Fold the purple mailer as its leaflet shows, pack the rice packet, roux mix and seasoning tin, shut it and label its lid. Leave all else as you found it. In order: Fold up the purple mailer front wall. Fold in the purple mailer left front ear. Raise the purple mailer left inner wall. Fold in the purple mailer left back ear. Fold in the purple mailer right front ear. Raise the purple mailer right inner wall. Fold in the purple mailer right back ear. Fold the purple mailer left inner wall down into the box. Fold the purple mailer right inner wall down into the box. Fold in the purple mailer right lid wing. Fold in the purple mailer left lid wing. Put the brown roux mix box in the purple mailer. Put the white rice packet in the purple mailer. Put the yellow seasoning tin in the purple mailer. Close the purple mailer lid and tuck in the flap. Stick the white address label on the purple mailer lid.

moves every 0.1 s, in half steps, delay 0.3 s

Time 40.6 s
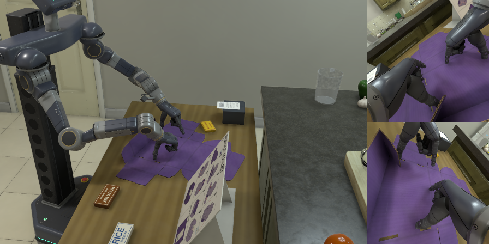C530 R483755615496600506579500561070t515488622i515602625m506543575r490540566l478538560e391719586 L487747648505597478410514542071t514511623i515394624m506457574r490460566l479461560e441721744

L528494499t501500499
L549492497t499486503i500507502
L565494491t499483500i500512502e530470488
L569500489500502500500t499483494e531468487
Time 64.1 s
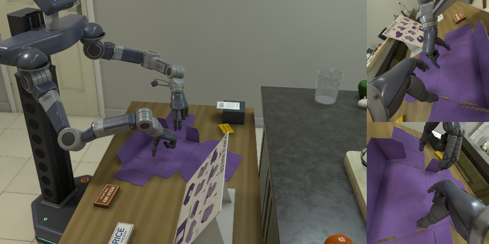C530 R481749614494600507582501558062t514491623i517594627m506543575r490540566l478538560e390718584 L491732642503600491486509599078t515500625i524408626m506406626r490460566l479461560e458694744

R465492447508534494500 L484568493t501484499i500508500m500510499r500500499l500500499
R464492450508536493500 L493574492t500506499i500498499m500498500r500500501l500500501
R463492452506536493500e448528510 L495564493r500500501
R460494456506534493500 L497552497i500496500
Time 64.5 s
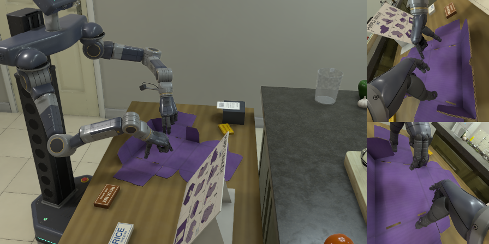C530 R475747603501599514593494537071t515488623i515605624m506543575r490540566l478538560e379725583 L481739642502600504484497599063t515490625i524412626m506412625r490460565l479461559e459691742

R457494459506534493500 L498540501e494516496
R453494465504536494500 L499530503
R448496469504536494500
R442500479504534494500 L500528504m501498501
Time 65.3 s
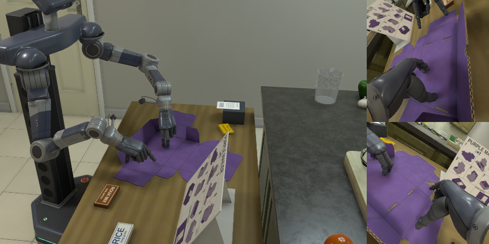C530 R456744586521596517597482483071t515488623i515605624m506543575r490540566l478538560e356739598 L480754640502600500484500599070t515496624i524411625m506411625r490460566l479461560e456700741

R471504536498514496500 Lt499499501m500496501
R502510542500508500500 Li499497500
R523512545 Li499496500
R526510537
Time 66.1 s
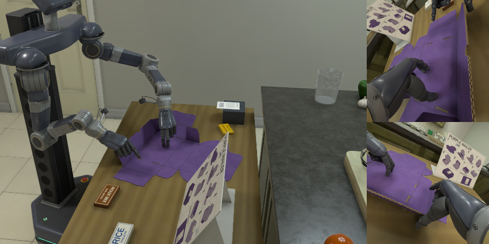C530 R443745597532594511587475458071t515488623i515605624m506543575r490540566l478538560e345745629 L480754640502600500484500599070t516496625i524411626m506411625r490460566l479461560e456700740

Li499495500
Li499495499
R502502495 Lt498501499
Lt498502499i499495499
R503502497
Lm500495502
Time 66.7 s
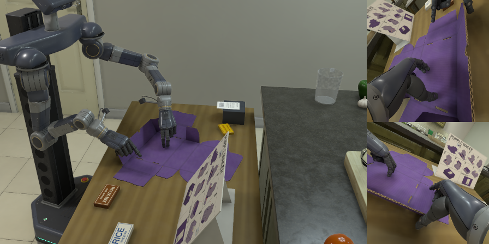C530 R444745598532594511587475458071t515488623i515605624m506543575r490540566l478538560e345745629 L480754640502600500484500599070t515496625i524411626m506411625r490460566l479461560e456700740

hold
R502502499 Li500496500
R512506487500498500500 Lm501494502
R524512473500496500500
R542510465501496502500 Li500497500
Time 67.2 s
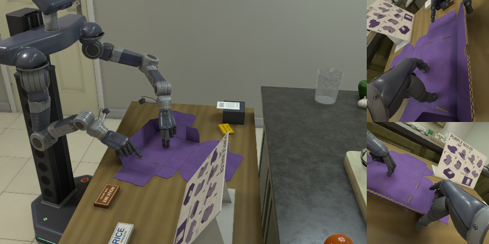C530 R444745598532594511587476458072t515488623i515605624m506543575r490540566l478538560e345745629 L480754640503600500484500599071t515496624i523410625m506410625r490460566l479461560e456700740

R561502469500498506500
R569496485499500507500e544482391
R568492502499502507500e548476411 Li500498500
R561490522500502504500e550476438
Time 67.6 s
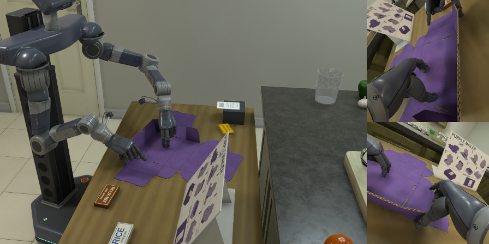C530 R451747592530594512589477460072t515487623i515605624m506543575r490540566l478538560e348745620 L480754640503600500483500599072t515496624i524409625m506410625r490460566l479461560e456700740

R552490542500500504500t501501500 Li500499500
R535496559500500506500 Lm500495502
R520500570499502507500
R505506565499502507500t502502501
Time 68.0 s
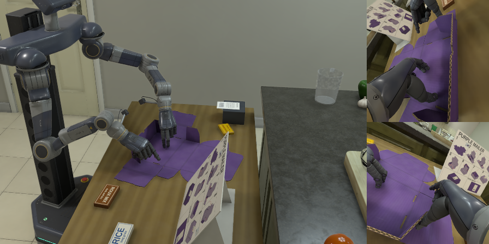C530 R465745594526596512590481460072t514487623i515605624m506543575r490540566l478538560e358740600 L480754640503600500483500599072t515496624i524409625m506410625r490460566l479461560e456700740

R492512555500500504500 Lt499501500i500500501
R484516545500500504500t503501500
R483516537500500504500t503499499 Lt499501500
R489510522 Lt499501501
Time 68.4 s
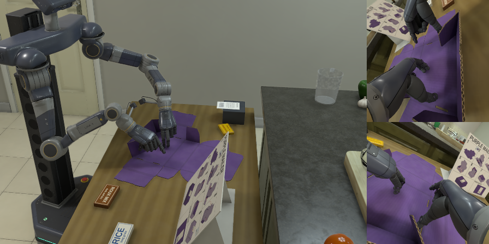C530 R468745608521597511590485459070t514489623i515605624m506543575r490540566l478538560e366738598 L480754640503600500483500599072t515496624i523409625m506410625r490460566l479461560e456700740

Rt501498499 Li500501500
R510496487t501496499 Lm500496502
R525490470t500503500i500497501 Lt500494500m500501501
R541490457t499514501i500489502e534476462 Lt501481499i500506500m500509499r500500498l500500498
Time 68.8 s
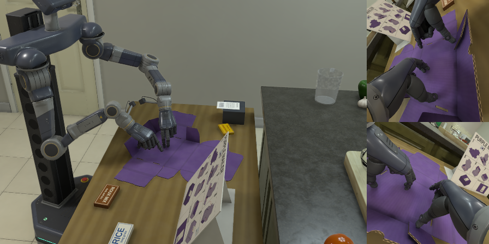C530 R465748615519598510591487460069t516490623i515605624m506543575r490540566l478538560e365740602 L480754640503600500483501599072t514497625i523409626m506409625r490460566l479461560e456700741

R553498455i500489502 Lt502466495i499514500m500516498r500500497l501500497
R553504455500496500500t499511501i500487498 Lt503460493i499518500m500519497
R543508458500490500500t500505501i500490493 Lt503471495i499519499m500510498r500500497l501499497
R524508458497482499500i500489487 Lt500517502i501507500m500493502r500500502l500500502
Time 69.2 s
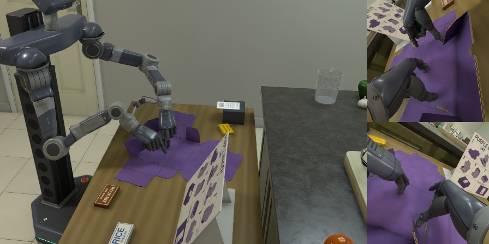C530 R471746608518598510591487460060t515496623i515598626m506543575r490540566l478538560e369737597 L480754640503600500483500599069t514494625i523409625m506412625r490460565l478461559e456700740

R505506459495474498500t500492499i500492493l501501499 Lt498534504i501498500m500483502r500500502l500500502
R490504461493470499500t500511500i501486493m500500498r500500498l501501498 Li501494501m500485502r500499503l500500502
R484506461494468500500t500502498i500498494m500500499r500500499l501500500 Lt499526501i501493501m500490501r500500502l500500501
R479504463495468498500t500506493r501500500 Lt499522500i501493501m500494501l500500501
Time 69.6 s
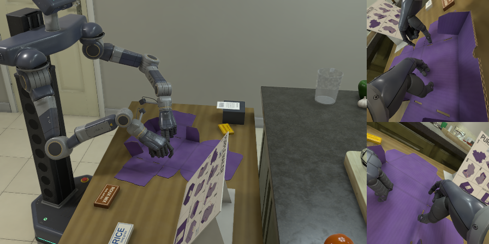C530 R479748599517598511594487470044t515504625i515583616m506543575r490540566l478538560e374732591 L480754639502600499483501599037t516471623i523416625m506422624r490460563l479461557e456700740

R474504463495468498500t500503487m500500501r500500501l500500501 Lt500511499i501493500
R468504463494466500500t500512488i500498499 Lt500500501i501494500
R463502463494466500500t501521497i502486495m500500498r500500498l500500498e475490476 Lt500495501i501495500
R461500462495468498500t500498501i500501500m500501500r499500500l500500499e473490476 Lt500494501
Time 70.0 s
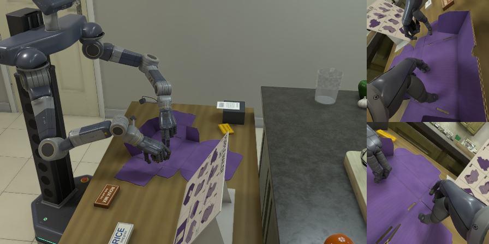C530 R475749591516598511599485494038t516508622i516578610m506543574r490540566l479539560e370731587 L480754640502600500483501599075t515500624i524411626m507409625r490460566l479461559e456700741

R459500463495468498500t500496496i500504501r500500501l501500500 Lt500494500
R459500463495468498500t500491494i499509502m500500501r500500501l500500501 Lt500494500m499502501
R460500460496468495500 Lt500494500
R460500460496466495500t500499497 Lt500494500m499503501
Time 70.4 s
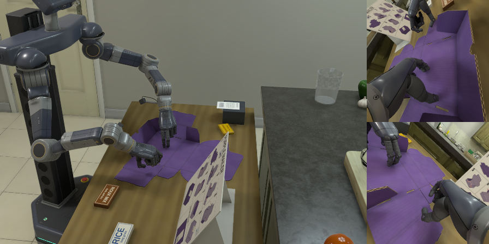C530 R467749583514599510597484519024t516519616i516573608m506544573r490540565l479539559e364730582 L480754640502600500483501599078t515500624i524409626m507407625r490460566l479461559e456700741

R458502461495466498500 Li501498500m499504501
R461506462495470498500 Lt501494500i501499500m499505501
R466512464497474497500 Lm499505501
R478522477499482498500 Lm499506501
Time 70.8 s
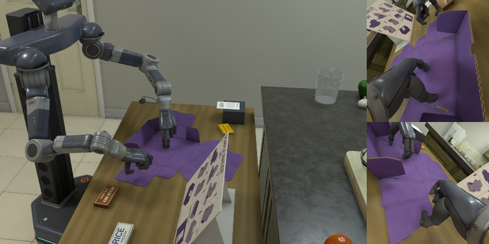C530 R457749574515598510588483543032t516514609i516579609m506544574r490540566l478539560e360728579 L480754640502600500484501599075t515498624i524409626m507407625r490460566l479461559e456700741

R492530490 Lt501495501
R499524498 Lm499506501
Lm499506501
R500500500498500501500 Lt501496501i501499500m499507501
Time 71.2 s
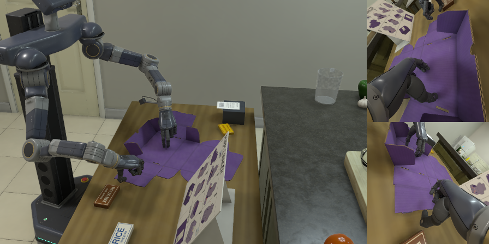C530 R451752568515598510580482557032t516514608i516579609m506544574r490540566l478539560e358726576 L480754640503600500484501599072t515496624i524410625m506408625r490460566l479461559e456700740

hold
R500502500
R506512500500498500500 Lm499507501
R510524498500496500500 Lt501496500m499508501
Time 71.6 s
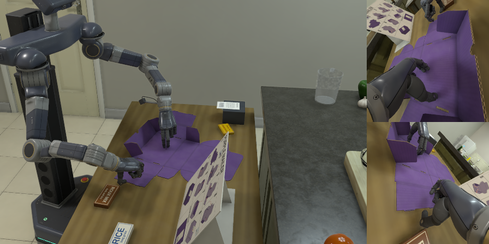C530 R451754568515598510580482557032t516514608i516579609m506544574r490540566l478539560e358727577 L480754640503600500484500599072t515496625i523410625m506408625r490460566l479461559e456700740

R510518504
R509504511 Lt501497500
R507502517 Lm499508501
R506500515 Lm499509501
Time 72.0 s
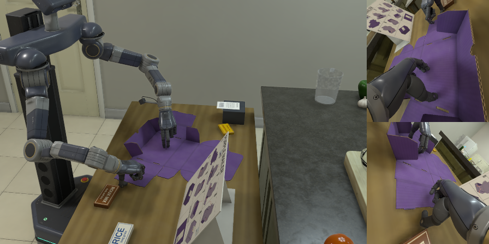C530 R452757567515598510579482559032t516514608i516579609m506544574r490540566l478539560e359727577 L480754640503600500484500599072t515496625i523410625m506408625r490460566l479461559e456700740

R504492509
R502484504e498492490
R498490494 Li502497500
R495504487 Lt501496500
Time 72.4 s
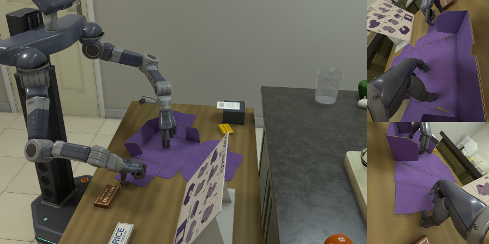C530 R453757570514598510579483559033t515514608i516579609m506544574r490540566l478539560e360727578 L480754639503600500484500599072t515496625i523411625m506409625r490460566l479461559e456700740

R496512491 Lm499509501
R501514502
R505510513
R508504519
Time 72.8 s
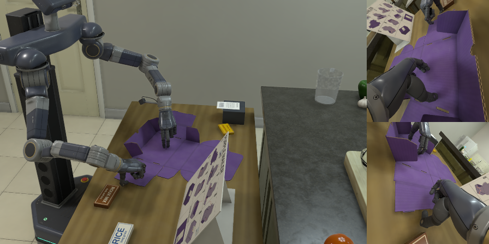C530 R453756568514598510579482559032t516514608i516579609m506544574r490540566l478539560e359726576 L480754639503600500484500599071t515496624i524410625m506409625r490460566l479461559e456700740

R508494514 Lt501497500m499510501
R506480508 Li501497499
R504466509t501501500 Lm500510500
R504460509
